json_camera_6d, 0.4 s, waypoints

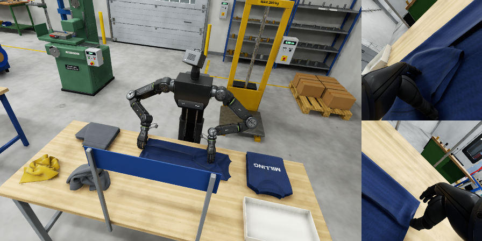R -268 186 1513, -7 81 59, -21 57 -80, 50, tips 13 8 104, 18 71 105, 4 70 105, -11 71 102, -23 73 92. L 211 283 1575, -7 78 62, 4 -62 78, 81, tips 12 11 103, 18 -89 104, 3 -94 104, -11 -90 102, -23 -85 87. Base. Camera 1155, 7 -81 -58
{"right": {"position": [-0.268, 0.186, 1.513], "rotation": [0.976, 0.173, -0.128, -0.205, 0.566, -0.798], "gripper": 0.050, "thumb": [0.013, 0.008, 0.104], "index": [0.018, 0.071, 0.105], "middle": [0.004, 0.070, 0.105], "ring": [-0.011, 0.071, 0.102], "little": [-0.023, 0.073, 0.092]}, "left": {"position": [0.211, 0.283, 1.575], "rotation": [-0.997, -0.078, -0.014, 0.038, -0.624, 0.781], "gripper": 0.081, "thumb": [0.012, 0.011, 0.103], "index": [0.018, -0.089, 0.104], "middle": [0.003, -0.094, 0.104], "ring": [-0.011, -0.090, 0.102], "little": [-0.023, -0.085, 0.087]}, "base": [0.000, 0.000, 0.000]}

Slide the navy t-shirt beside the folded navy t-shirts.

{"right": {"position": [-0.262, 0.185, 1.514], "rotation": [0.987, 0.142, -0.070, -0.140, 0.576, -0.806], "gripper": 0.048, "thumb": [0.013, 0.008, 0.104], "index": [0.018, 0.070, 0.105], "middle": [0.004, 0.069, 0.105], "ring": [-0.011, 0.071, 0.102], "little": [-0.023, 0.072, 0.092]}, "left": {"position": [0.211, 0.270, 1.559], "rotation": [-0.997, -0.081, -0.010, 0.043, -0.622, 0.781], "gripper": 0.071, "thumb": [0.012, 0.002, 0.104], "index": [0.017, -0.083, 0.106], "middle": [0.003, -0.083, 0.105], "ring": [-0.010, -0.083, 0.102], "little": [-0.023, -0.081, 0.089]}, "base": [0.000, 0.000, 0.000]}
